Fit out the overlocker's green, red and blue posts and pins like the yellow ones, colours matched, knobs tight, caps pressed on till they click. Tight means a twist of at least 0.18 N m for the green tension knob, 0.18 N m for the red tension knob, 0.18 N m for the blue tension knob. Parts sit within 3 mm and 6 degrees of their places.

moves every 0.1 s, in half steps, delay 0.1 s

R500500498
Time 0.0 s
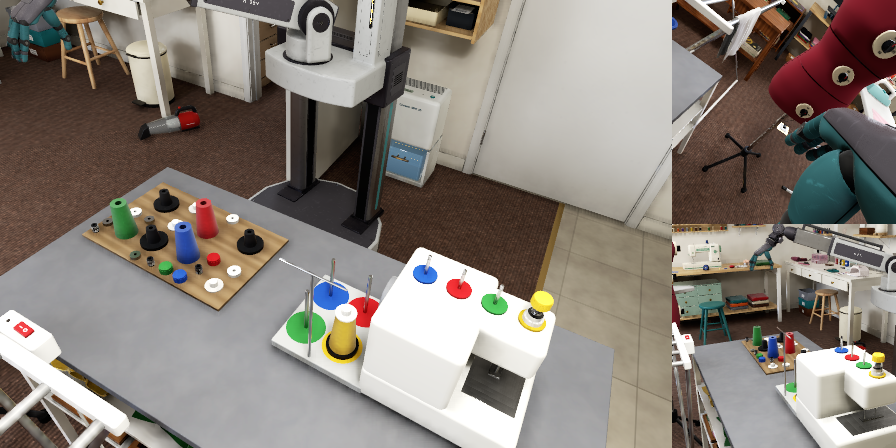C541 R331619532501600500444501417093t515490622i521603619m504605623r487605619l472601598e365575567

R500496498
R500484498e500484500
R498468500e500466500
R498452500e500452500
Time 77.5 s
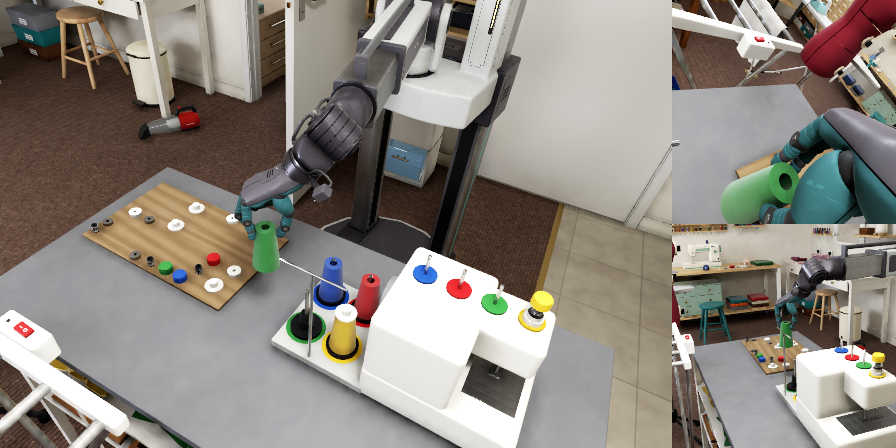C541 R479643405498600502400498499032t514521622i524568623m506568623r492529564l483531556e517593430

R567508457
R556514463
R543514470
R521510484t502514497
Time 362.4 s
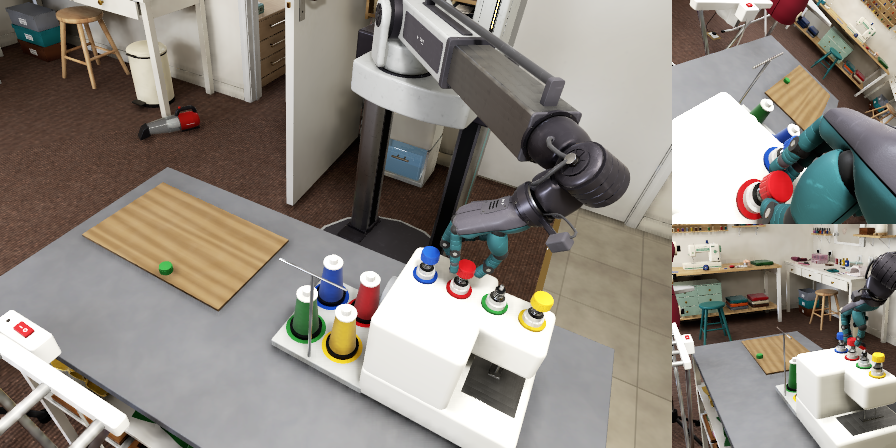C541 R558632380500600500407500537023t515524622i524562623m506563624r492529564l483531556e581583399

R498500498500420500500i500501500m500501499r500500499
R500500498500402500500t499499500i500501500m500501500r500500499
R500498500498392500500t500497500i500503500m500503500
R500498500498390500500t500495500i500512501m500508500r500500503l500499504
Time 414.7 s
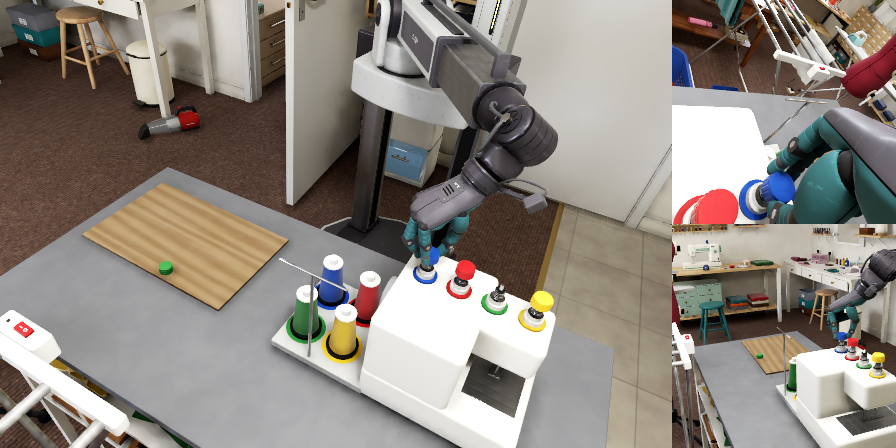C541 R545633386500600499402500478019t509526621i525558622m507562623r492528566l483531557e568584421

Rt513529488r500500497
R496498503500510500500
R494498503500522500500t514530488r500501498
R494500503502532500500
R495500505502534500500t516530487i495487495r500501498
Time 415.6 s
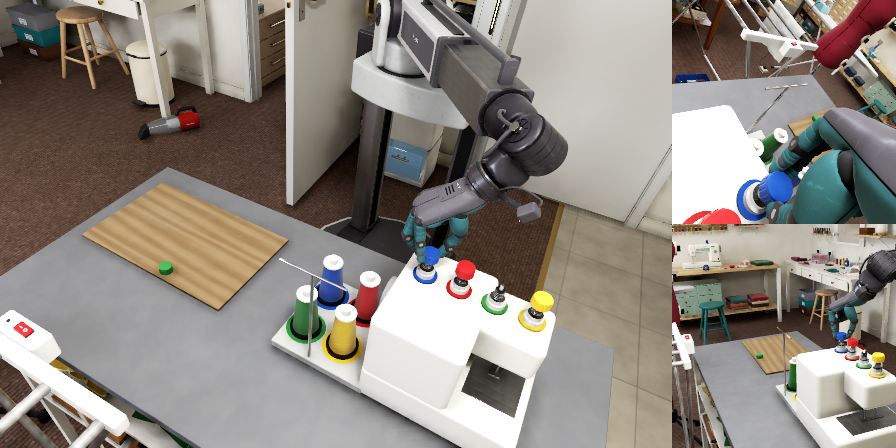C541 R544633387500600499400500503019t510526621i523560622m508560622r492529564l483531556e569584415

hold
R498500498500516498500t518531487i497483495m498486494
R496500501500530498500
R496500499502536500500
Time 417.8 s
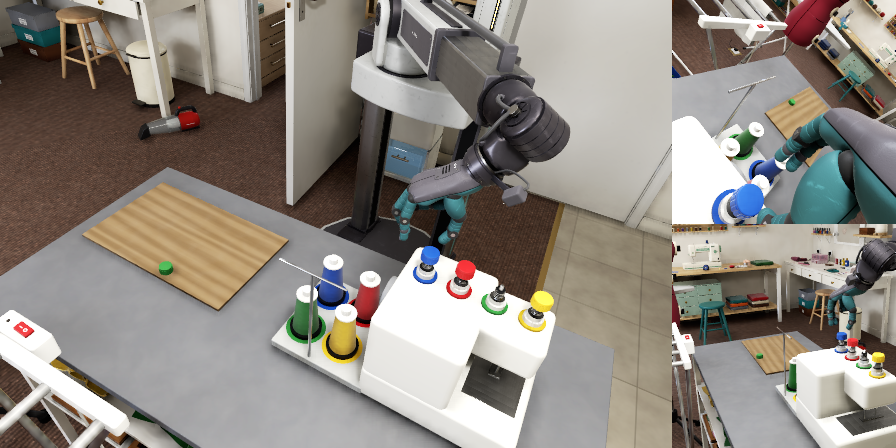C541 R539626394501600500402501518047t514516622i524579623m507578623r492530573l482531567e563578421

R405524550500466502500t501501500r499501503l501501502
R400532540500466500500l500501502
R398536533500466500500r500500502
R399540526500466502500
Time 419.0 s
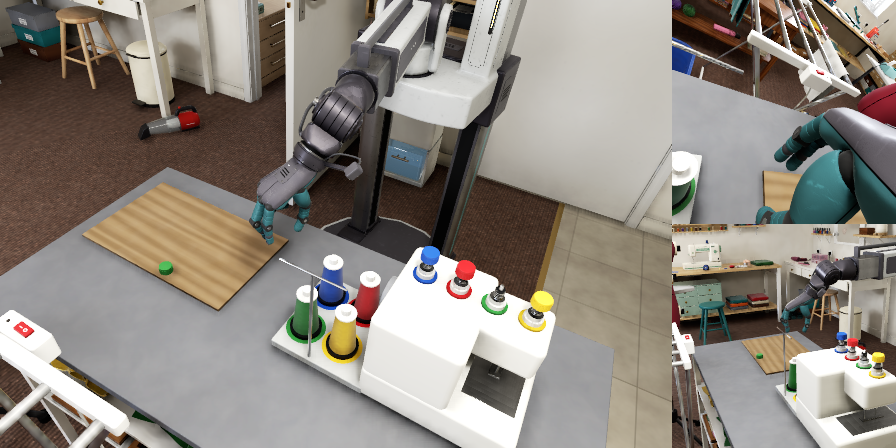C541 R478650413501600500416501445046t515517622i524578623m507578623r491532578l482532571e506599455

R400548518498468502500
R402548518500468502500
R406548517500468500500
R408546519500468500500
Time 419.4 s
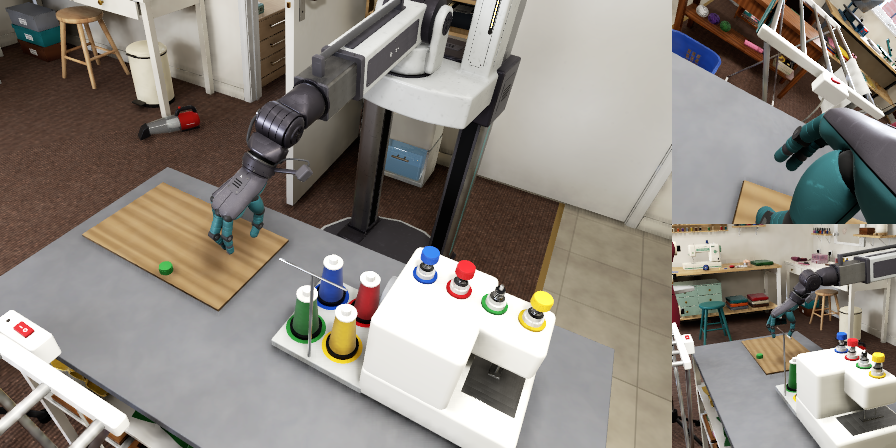C541 R460659417500600500430500428046t515517622i524578623m507578623r491532578l482532571e490605460

R412548520500470500500
R416548519498472502500
R420548520498476502500
R423546522500482500500
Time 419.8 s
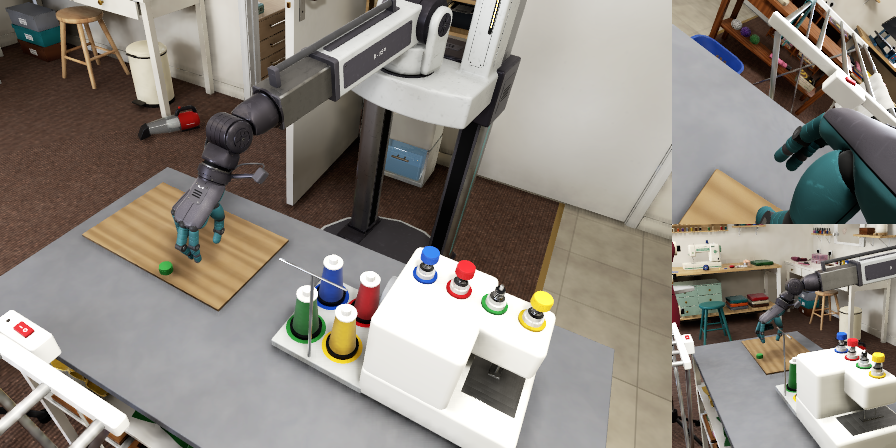C541 R440670421500600500450500413046t515517622i524578623m507578623r491532578l482532571e465616466

R427548521
R431550523
R437548524500500502500
R443548524
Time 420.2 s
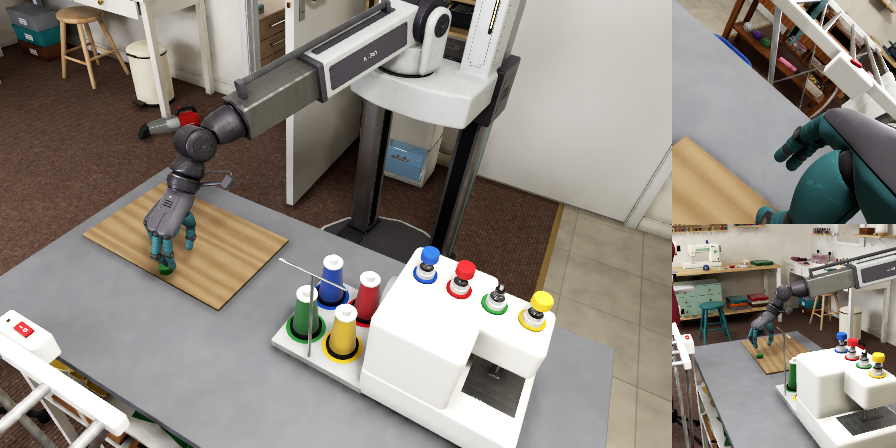C541 R426679425501600500455500411046t515517622i524578623m507578623r491532578l482532571e453623468

R451542521
R463536519
R480520512
R494506503
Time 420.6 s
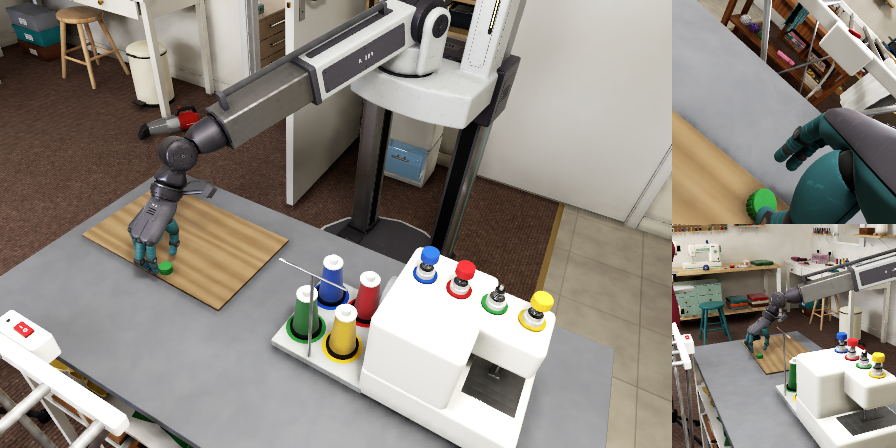C541 R416689430500600500455500411046t515517622i524578623m507578623r491532578l482532571e443632472

hold
hold
hold
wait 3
R503510504
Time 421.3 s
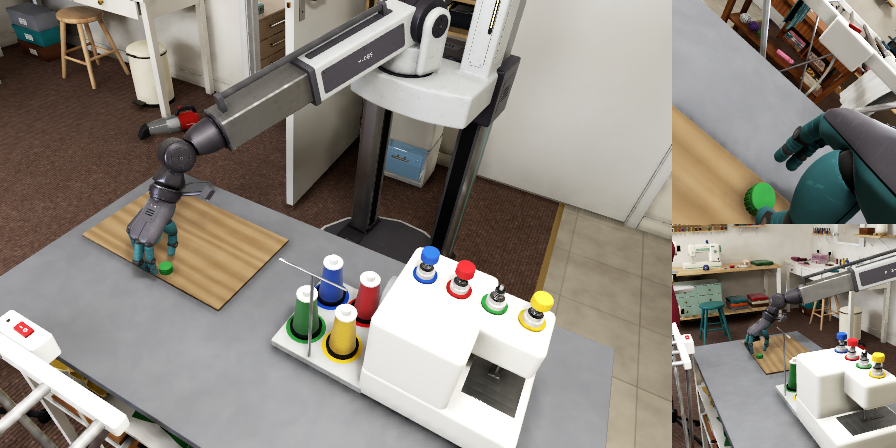C541 R415689430500600500455500411046t515517622i524578623m507578623r491532578l482532571e443632472

R503518508
R503522506
R501522504
R500522502
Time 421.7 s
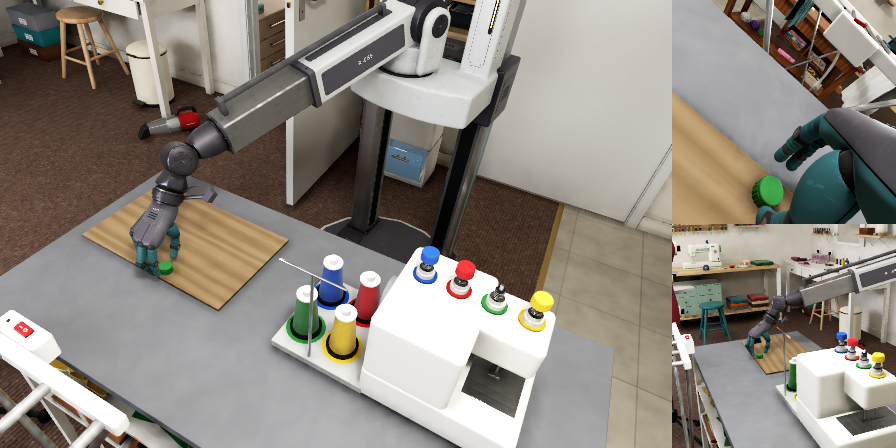C541 R416693432500600500455500411046t515517622i524578623m507578623r491532578l482532571e444635473

R500518500
R500512498
hold
hold
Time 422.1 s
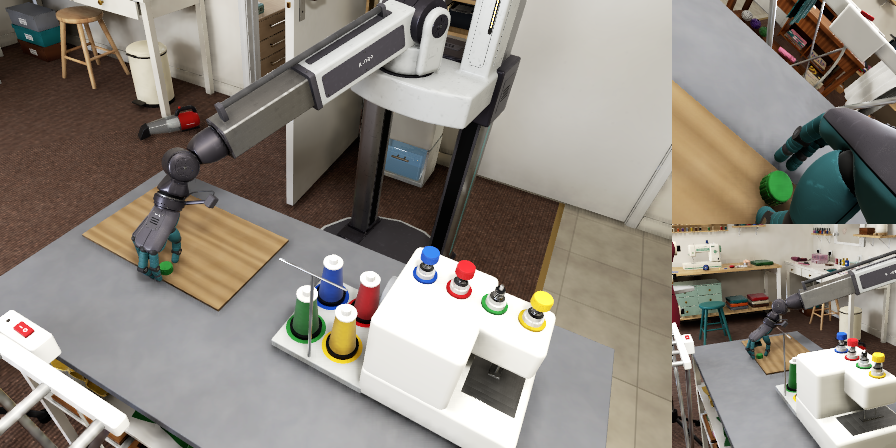C541 R416695432500600500455500411046t515517622i524578623m507578623r491532578l482532571e444638473

hold
Rt500503500i500496500m500497500
Rt500504500i500495500m500495500
Rt500504500i500495500
R498500500t500504500i500495500m500496500
Rt500504500i500495500m500496500
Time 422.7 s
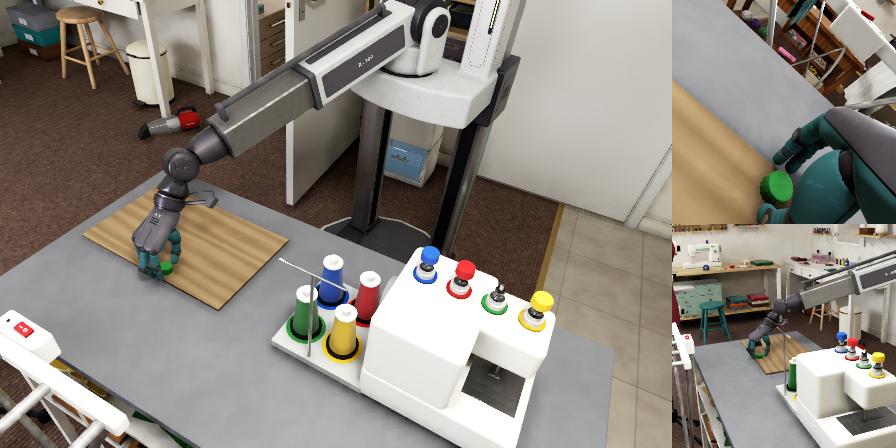C541 R416695432500600500455500411039t515520622i524573623m507574623r491532578l482532571e444638473

Rt500504500i500495500m500496500
R500500500t500504500i500495500m500496500
Rt500505500i500495500m500496500
Rt500505500i500495500m500496500
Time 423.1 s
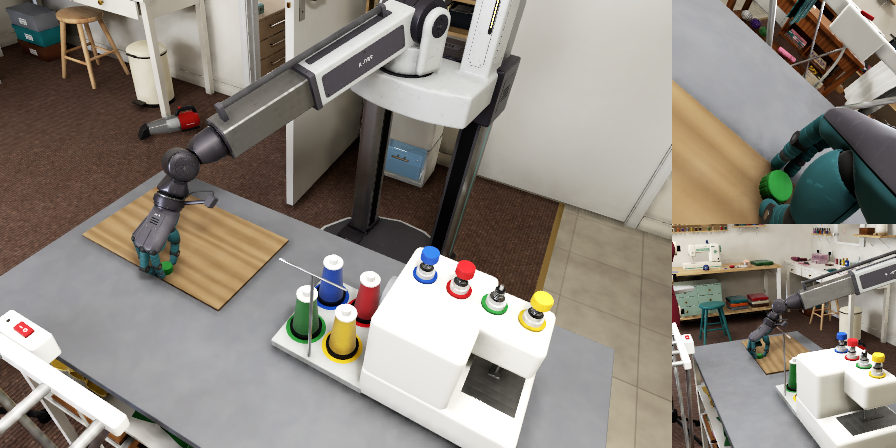C541 R416695432500600500455500411028t515525622i524566623m507569623r491532578l482532571e444637473

Rt499500500m500496501
Ri500499500m500495500
Rt500505498i499497499m499499499
Rt502512497i499496499m499499498r500499497l501500498
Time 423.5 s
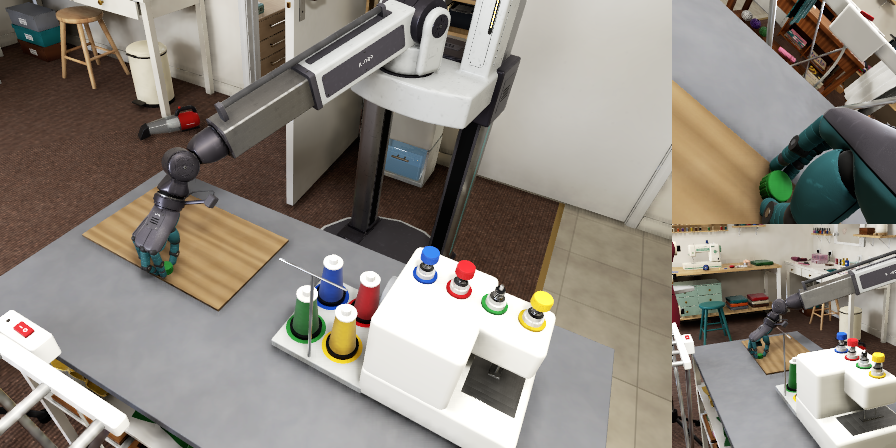C541 R416695432500600500455500411025t515524622i524564623m507565623r491532578l482532571e444637473

Rt502513497i499495499r500499496l502499496
R500498500t501510498i499494499m500497499r500499496
R500492500i499492499m500496499r500499496l502499496
R498486500r500499496l502499496
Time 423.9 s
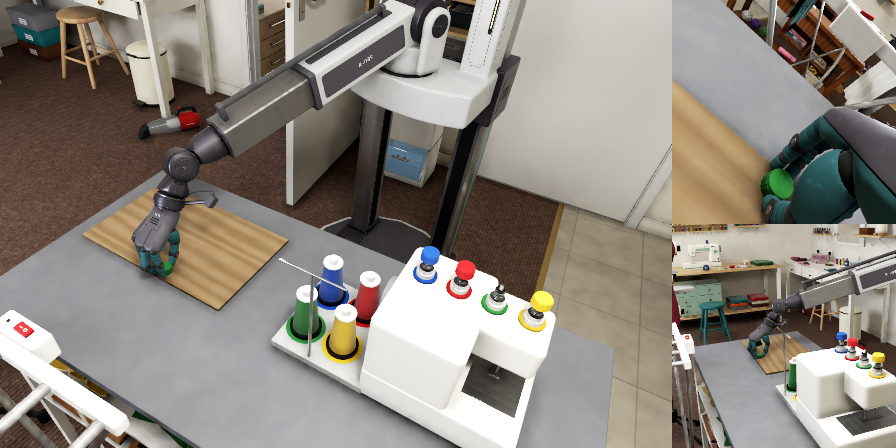C541 R416695432500600500455500411023t515528622i524565623m506566622r492531575l483531567e444637473

R498480498r500499496l501499496
R500478498t501510497r500499496l501499496
R500476500t502511497i499494499r500499496l501500497
R500480500r500499496
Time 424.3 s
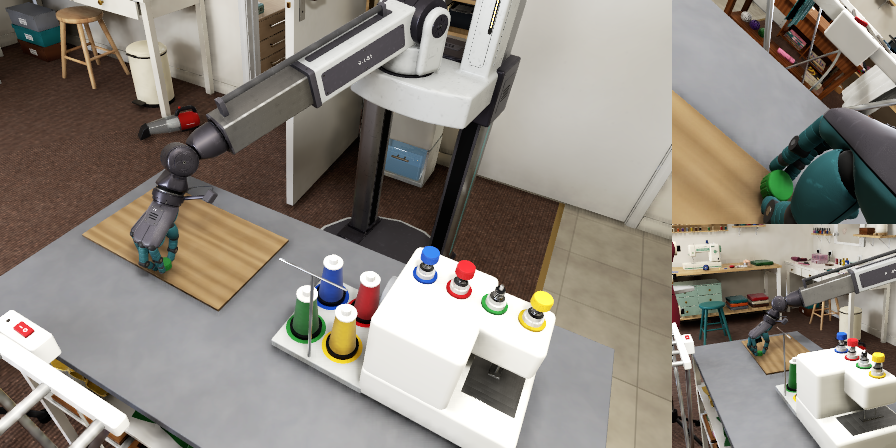C541 R416691432500600500455500411023t514527622i524564623m506565622r492529571l484530562e444633473

Rr500499496l500501498
Rr500499496
R498500500t502512497i499493499r500500496l500501498
Rm500496499
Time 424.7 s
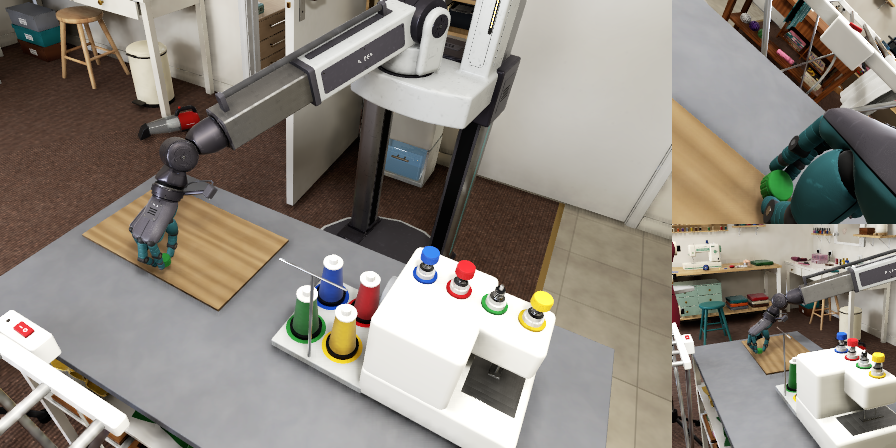C541 R416689432500600500455500411023t515527622i524564623m506565622r492528567l483530558e444632473

Rr500500497
R502496498500498500500t502513496r500500497
R513476494500492500500
R530454488500484500500
R553440480500478500500i498492498
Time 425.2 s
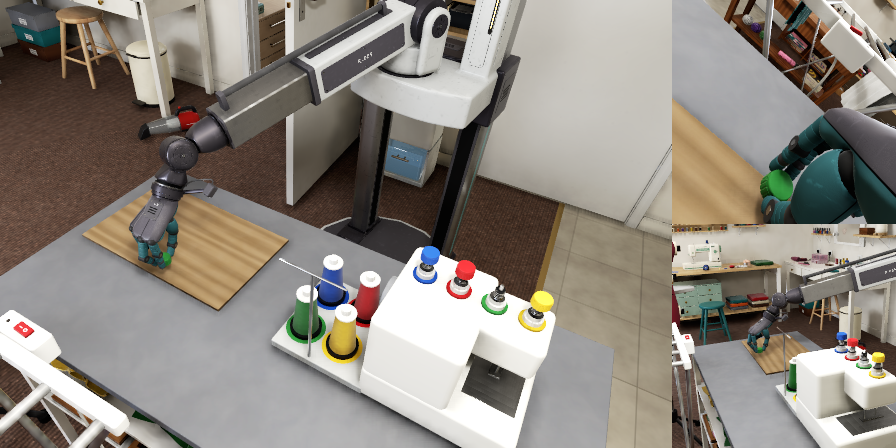C541 R418686431500600500459500409022t515527622i524564623m506565623r492528565l483531557e446628473

R572436473500472500500
R581434467500470500500
R587436466500468498500
R589440466500468498500
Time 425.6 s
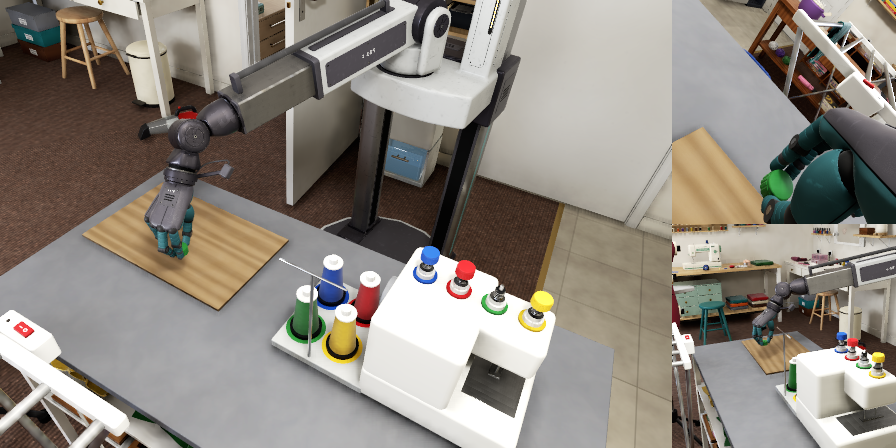C541 R433672425499600500478499402022t515527622i524564623m506565623r492528564l483531557e456616469

R589442466500470498500
R589444466500470498500
R591444463500468498500
R593444463500468498500
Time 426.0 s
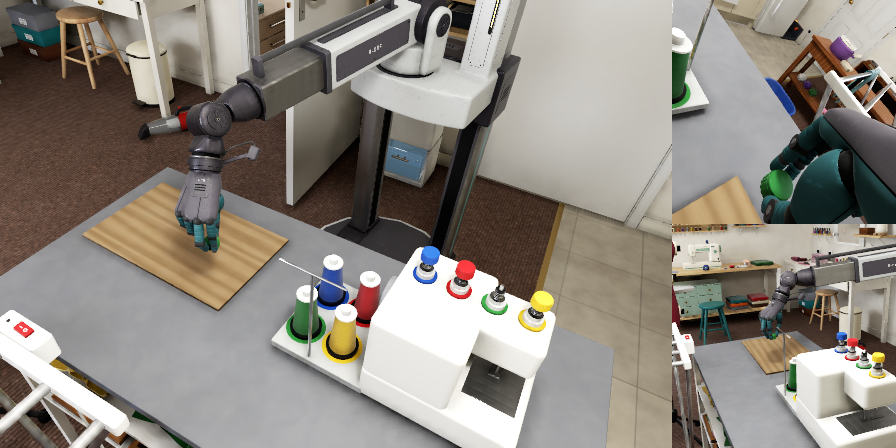C541 R450661419500600500497500400022t515527622i524564623m506565623r492528564l483531557e464608465

R591444463500468498500
R591446465500470498500
R591446465500470500500
R591444463500468500500
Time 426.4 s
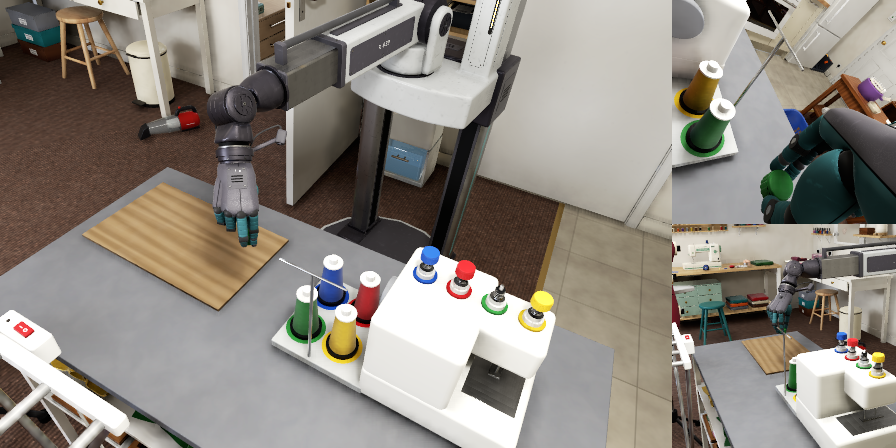C541 R472648411500600500523500403022t515527622i524564623m506565623r492528564l483531557e479595456

R591446463500468498500
R591446463500468498500
R593448463500470498500
R593450463500470498500
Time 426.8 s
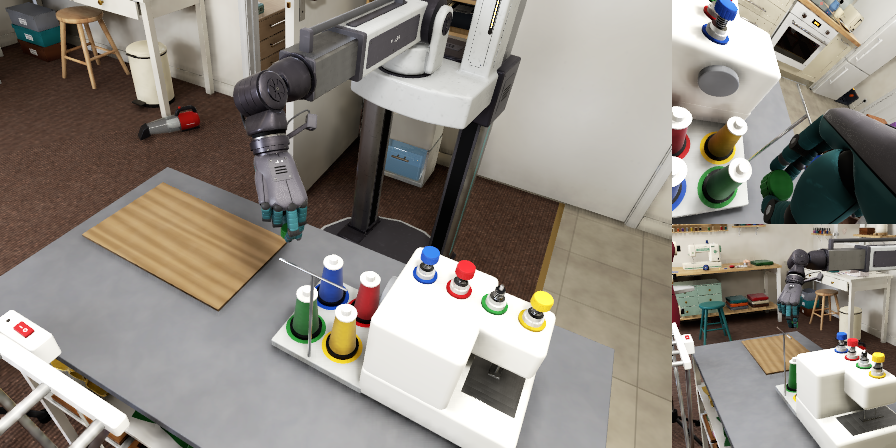C541 R492636403499600500545500411022t515527622i524564623m506565623r492528564l483531557e491586447

R593452463500468498500
R595454463502468498500
R597456462500470498500
R597462462500470498500
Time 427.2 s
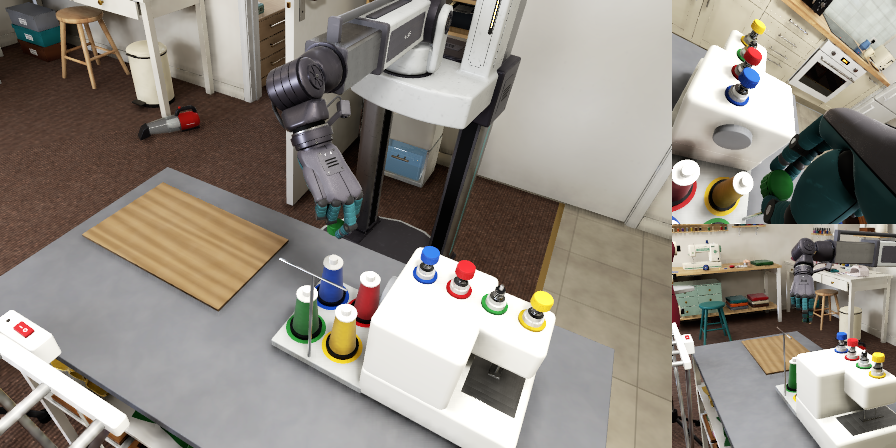C541 R513626395500600500564500423022t515527622i524564623m506565623r492528564l483531557e504577436

R599466462500468498500
R601474461500470498500
R601480461500470498500
R601488461500470498500
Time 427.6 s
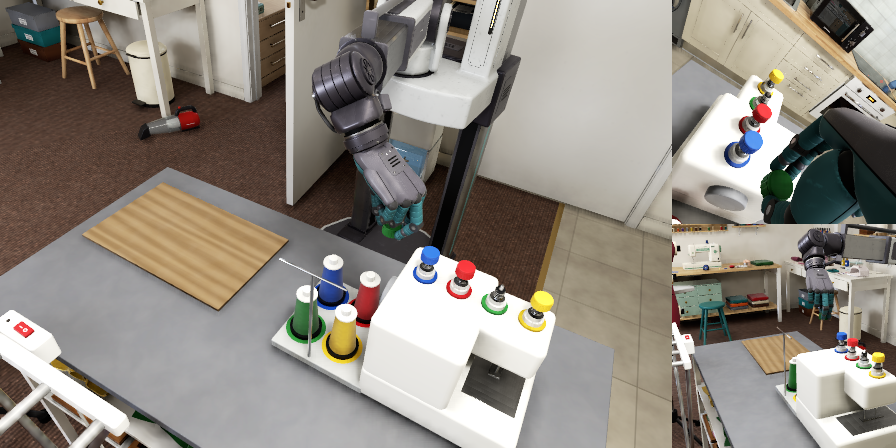C541 R534620387500600500579500439022t515527622i524564623m506565623r492528564l483531557e518572423

R602496459500470498500
R601506461500470498500
R595514463500470500500
R587522466500476500500
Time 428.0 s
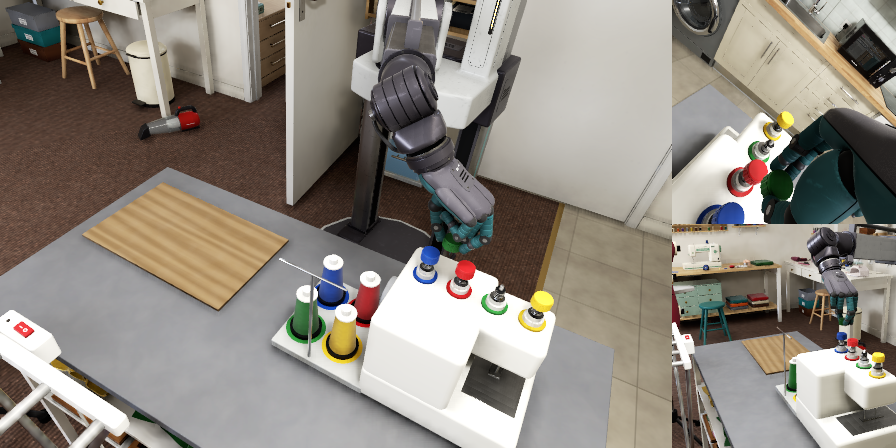C541 R554619380500600500590500456022t515527622i524564623m506565623r492528564l483531557e531572413

R580530469500482498500
R557536479
R532536488t501512497m500495498
R513524496
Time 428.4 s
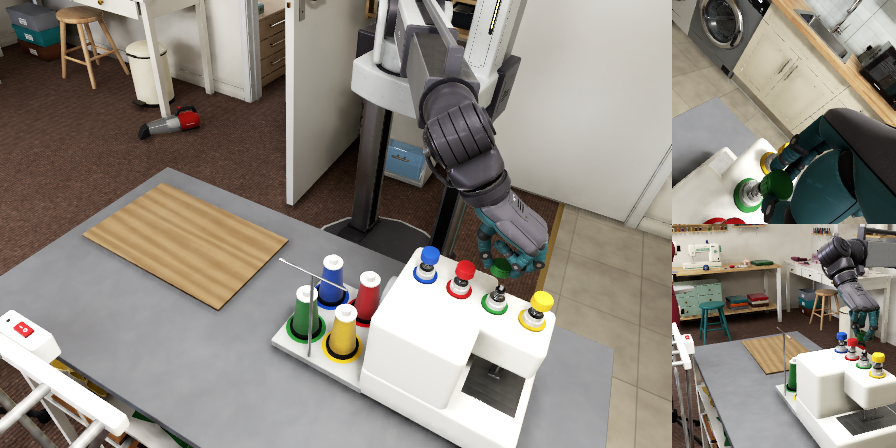C541 R571626373500600500595500469022t515527622i524564623m506565623r492528564l483531557e545579403

hold
hold
hold
hold
hold
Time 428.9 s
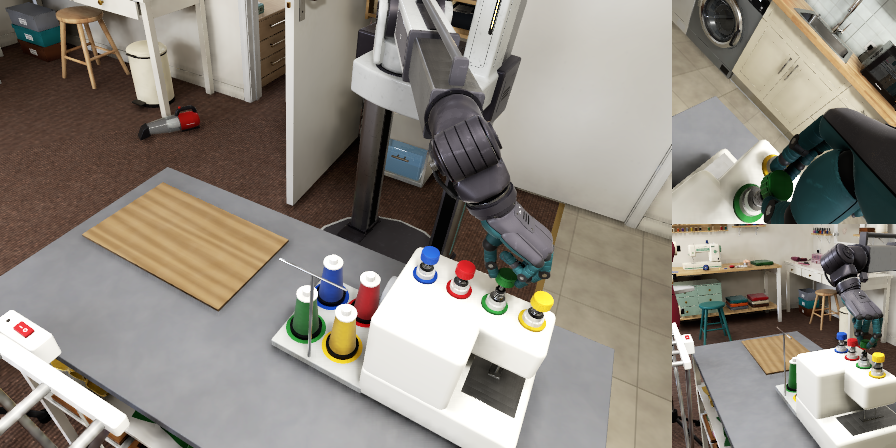C541 R572629373500600500595500468022t514527622i523564623m506565622r492528564l483531557e546580403

R496498501
R494498501
hold
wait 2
R497504496
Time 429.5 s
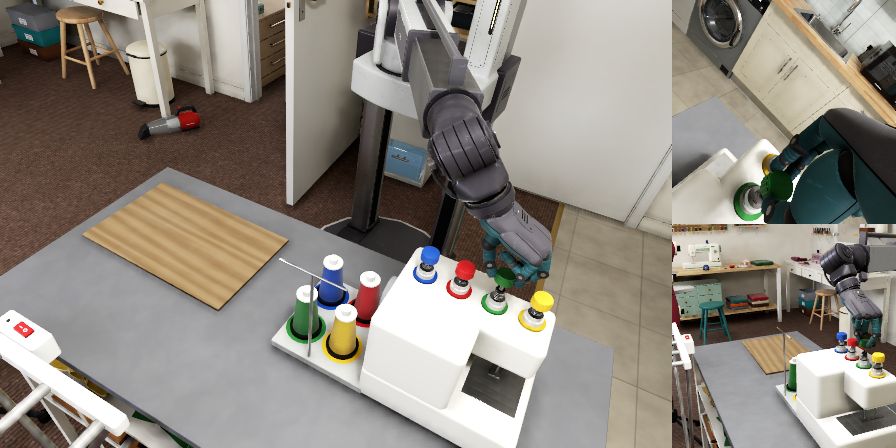C541 R572628373500600500595500468022t514527622i523564623m506565622r492528564l483531557e545580403

R499508494
R499510496
R498510500
R498510500
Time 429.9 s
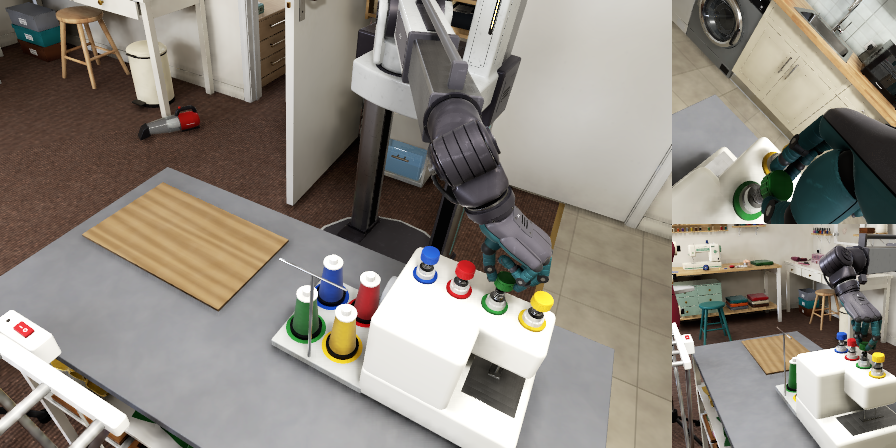C541 R572631372500600500595500468022t514527622i523564623m506565622r492528564l483531557e546582402

R498510500500504500500
R498506498500524500500
R498502498500552500500
R498502498500578500500
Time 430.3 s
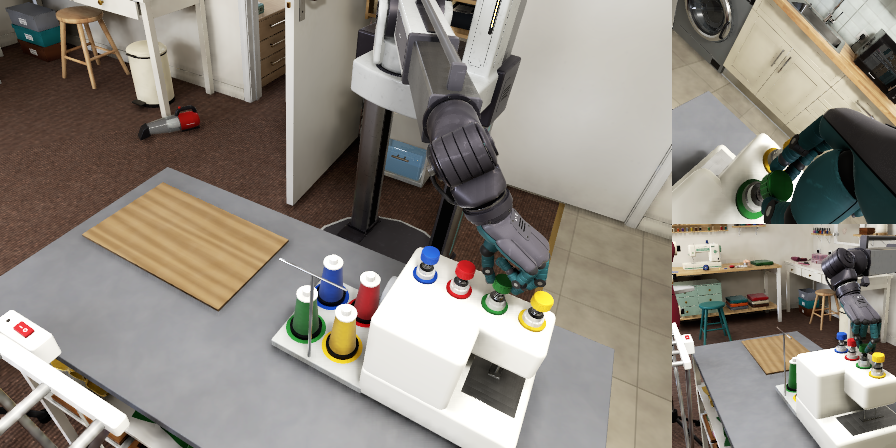C541 R572632372500600500590500457022t514527622i523563623m506564622r492528564l483531557e546583404

R498502498500596500500
R497502496500604500500
R497502496498608498500
R496502499498608500500
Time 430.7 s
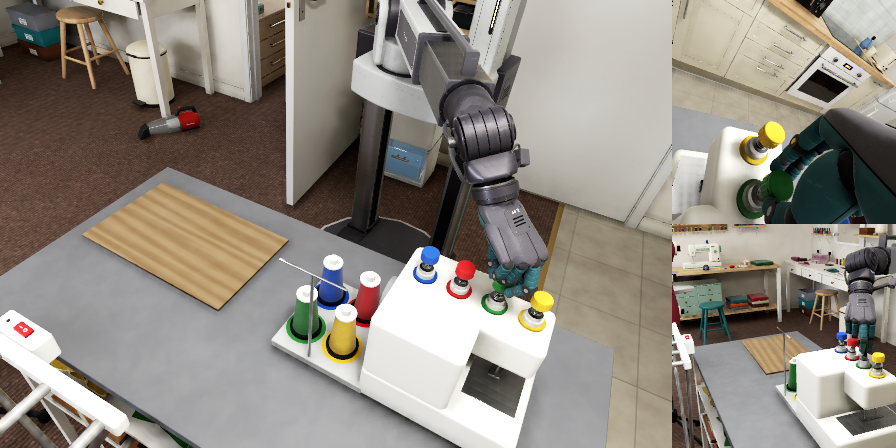C541 R572632372501600501533501406022t514527622i523563623m506564622r492528564l483531557e558583421

R496502499498606500500t503513496m500497499
R495502497500606500500
R496502499500608500500
R496502499500608502500
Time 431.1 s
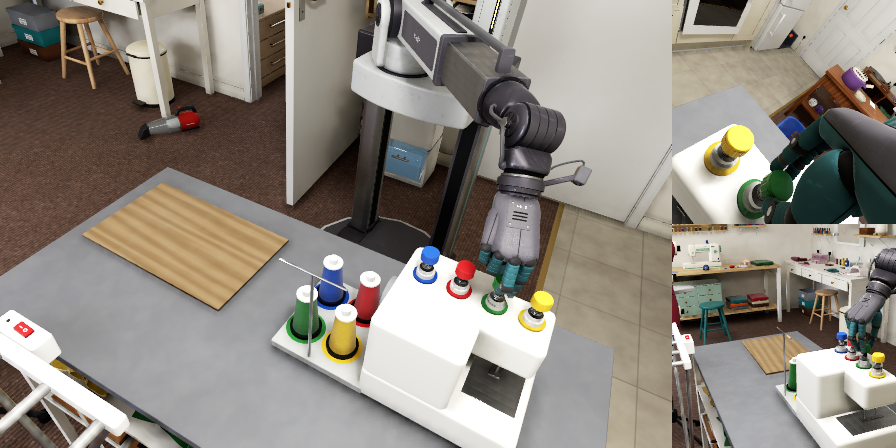C541 R571632372501600501458501409022t514527622i523563623m506565622r492528564l483531557e575583423

R496502499500608502500
R494502499500608502500
R494502499500608500500
R494502501502608500500
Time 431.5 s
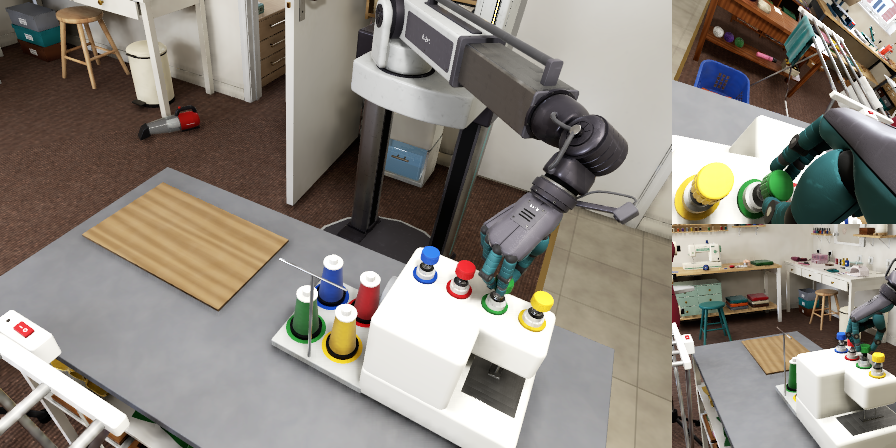C541 R571632372501600499406501465022t514527622i523563623m506565622r492528564l483531557e589583410

R494502501502604500500
R496502501502590502500
R496502501502572502500
R496502501502542500500
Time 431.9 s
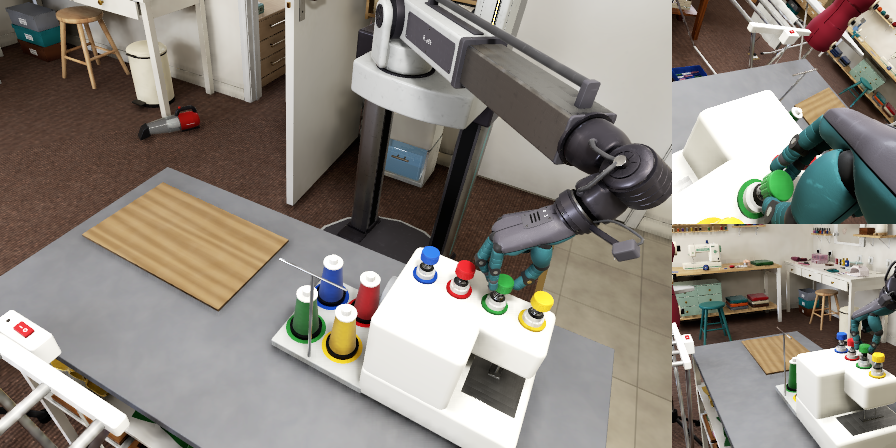C541 R571632372500600499404500528022t514527622i523563623m506565622r492528564l483531557e593582393

hold
hold
R496502501502500500500t503510498i499494499m500498500
R496504501502494500500t501503500i500498500m500499500r500500499
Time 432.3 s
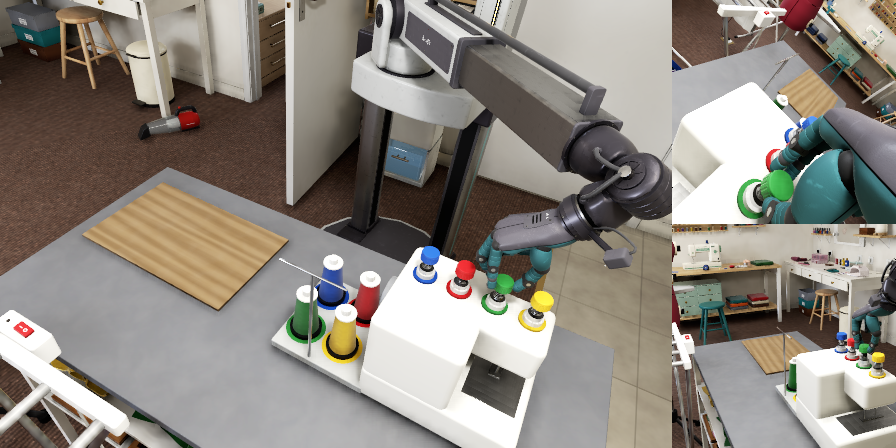C541 R571632372500600499406500534022t514527622i523563623m506565622r492528564l483531557e592582391

R496504499500472500500t500499500i500501500m500501500r501500500
R496502499500446500500r499500500
R498502498500420500500t500499500i500501500m500501500r499500500
R500500498500402500500i500501500m500501500
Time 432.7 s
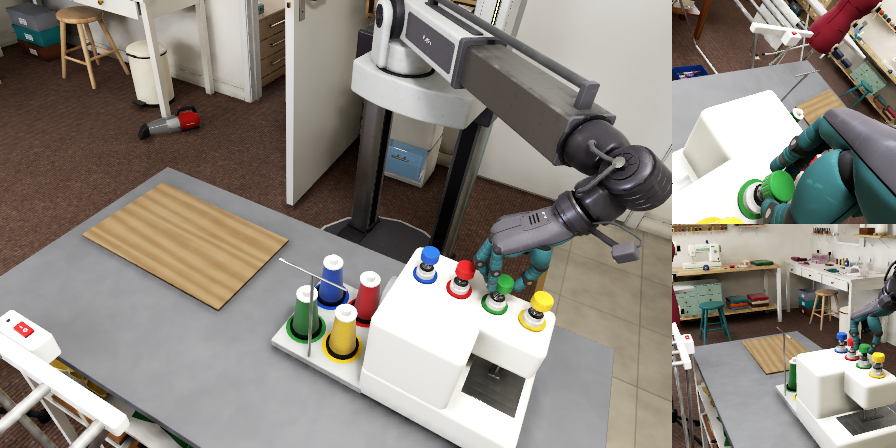C541 R571632371501600500400501500026t514524622i524564623m506566622r492528565l483531557e592583400

R500498500498392500500t499497500i500504500m500503500r500500499
R498498500498390500500t500496499i500509500m500505500r500500503l500500503
R498498500498392500500i500507499m500505500r500501506l500500505
R500498500496392501500t501500500i500504500l500501509
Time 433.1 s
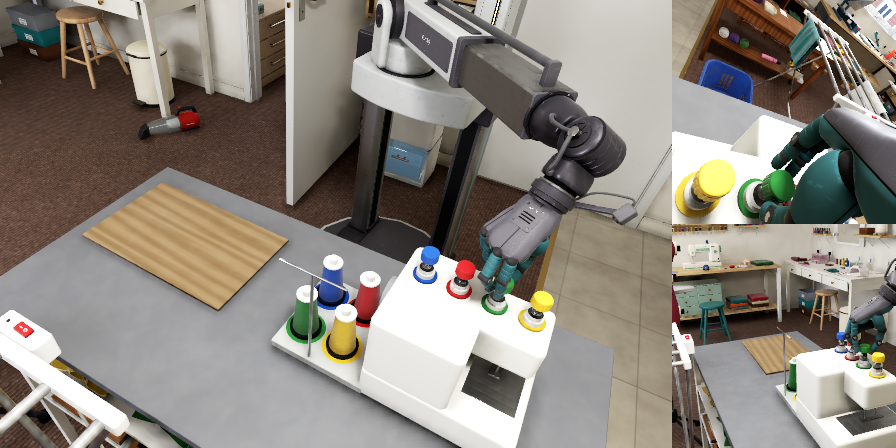C541 R571632371500600501423501436033t514521622i524570623m506570622r492528567l483531559e586583414

R500498502496392501500i500501500l500501506
R498498502498392498500m500501500r500501503
R498498500498392498500r499501503l500500502
R498498498498392498500r499501503l500501502
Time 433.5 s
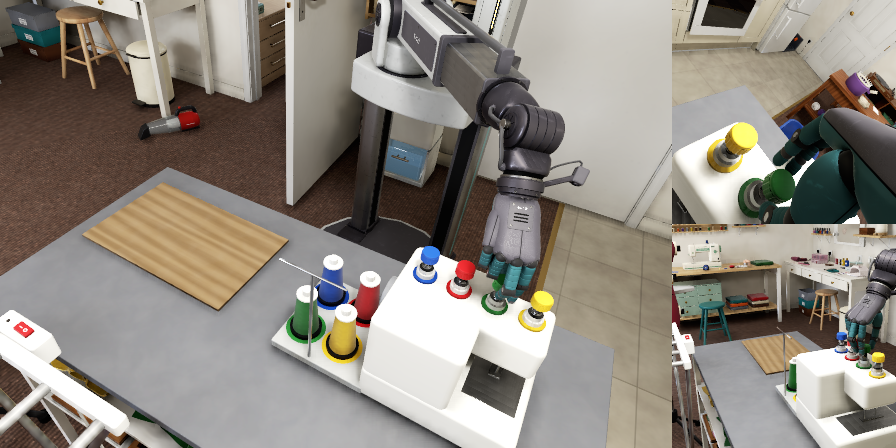C541 R572632372500600501490501400035t515522622i524573623m506572622r492530573l482531565e570583424

R496498501498390498500r499501503l500501502
R496498501500390498500r500501503l500501502
R496498503500390498500l500501502
R498500500500394498500l500500502
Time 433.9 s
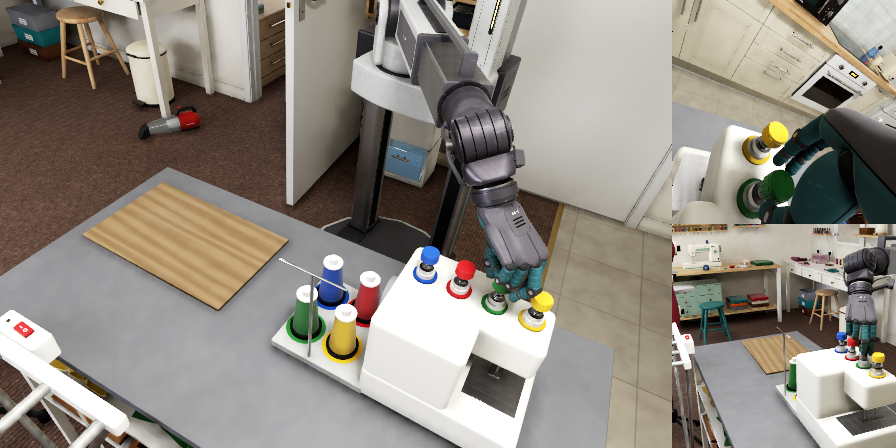C541 R572632372499600500571501430035t515522622i524573623m506572622r491531577l482532568e550583414

R498500500500408498500r500500501l500500503
R496498501502428498500
R498498502502458498500
hold
